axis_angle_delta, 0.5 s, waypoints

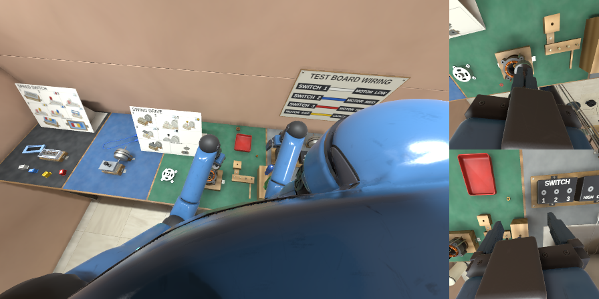R 347 -436 1048, 19 -8 -98, -40 -92 0, 94. L 391 -104 1044, 7 -8 -99, -79 -62 0, 8. Base. Camera 91 -25 1740, 45 -19 -87, -39 -92 0

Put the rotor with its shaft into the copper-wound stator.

right position: 0.0 0.0 0.0
left position: -0.6 5.0 -1.1; rotation: 0.06 0.02 1.00 7.3; gripper: 0.0
base: 0.0 0.0 0.0
